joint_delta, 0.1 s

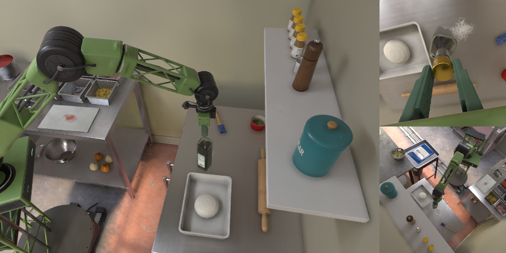R joints 8 45 76 0 59 -165, 990 -136 287, 0 0 -100, 40 92 0, 31. Torso joints 742. Camera 743 -812 1141, 17 63 -75, 95 -30 -4

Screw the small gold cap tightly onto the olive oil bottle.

R500502504500494515469
